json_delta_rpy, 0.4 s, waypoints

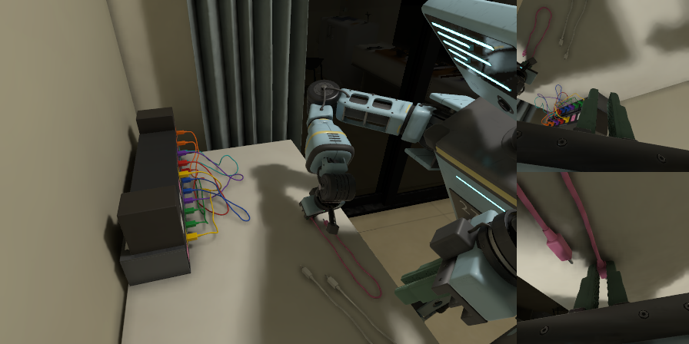R 410 -303 795, 6 -51 -86, 99 12 0, 11. L 487 159 1092, 30 -41 -86, 80 60 -1, 14. Base. Camera 725 345 1433, -19 -81 -56, -97 24 -2

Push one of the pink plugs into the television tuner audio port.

{"right": {"position": {"x": 1.9, "y": -0.7, "z": 6.0}, "rotation": {"roll": 0.3, "pitch": -0.2, "yaw": 0.1}, "grip": 0.00}, "left": {"position": {"x": 0.4, "y": 0.0, "z": -0.2}, "rotation": {"roll": 0.0, "pitch": 0.1, "yaw": 0.0}}, "base": {"forward": 0.1, "left": 0.0, "turn_left": 0.0}}
